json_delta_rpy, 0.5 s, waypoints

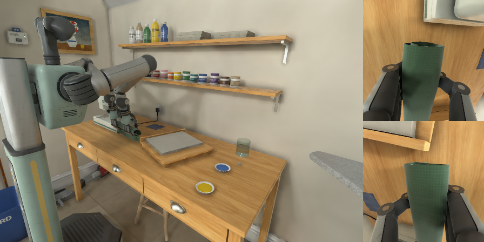R 461 -25 81, 30 -1 -95, -95 2 -30, 6, tips 0 -15 142, 23 8 145, 0 8 145, -23 7 145. L 466 134 81, 29 0 -96, 96 -2 29, 8, tips 0 16 143, 23 -8 145, 0 -9 145, -23 -8 145. Base. Camera -263 -1041 551, 74 60 -30, 64 -77 3

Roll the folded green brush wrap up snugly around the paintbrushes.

{"right": {"position": {"x": 13.6, "y": -0.1, "z": 18.2}, "rotation": {"roll": -0.1, "pitch": -7.7, "yaw": 0.0}, "grip": 0.06, "thumb": {"thumb_x": 0.0, "thumb_y": -2.0, "thumb_z": 2.2}, "index": {"index_x": 0.0, "index_y": 0.7, "index_z": 1.0}, "middle": {"middle_x": 0.0, "middle_y": -1.0, "middle_z": 1.0}, "ring": {"ring_x": 0.0, "ring_y": 0.0, "ring_z": 1.0}}, "left": {"position": {"x": 14.1, "y": -0.8, "z": 17.7}, "rotation": {"roll": -0.4, "pitch": -7.9, "yaw": 0.0}, "grip": 0.05, "thumb": {"thumb_x": 0.0, "thumb_y": 1.2, "thumb_z": 1.0}, "index": {"index_x": 0.0, "index_y": 2.5, "index_z": 0.0}, "middle": {"middle_x": 0.0, "middle_y": 1.3, "middle_z": 1.0}, "ring": {"ring_x": 0.0, "ring_y": 1.1, "ring_z": 1.2}}, "base": {"forward": 0.4, "left": -0.3, "turn_left": 0.0}}
